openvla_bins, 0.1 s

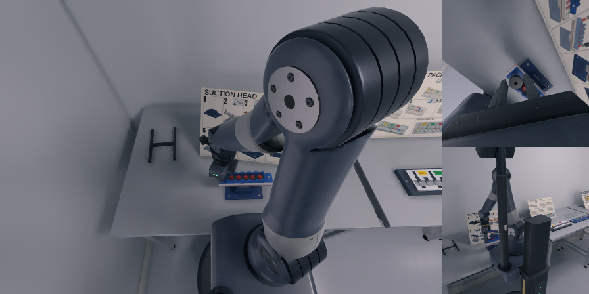R 7 99 677, -1 56 83, 42 -75 51, 35. Base. Head -2 56. Camera 744, 0 -56 -83

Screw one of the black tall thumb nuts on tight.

127 129 128 128 106 95 81 128 128 128 128 128
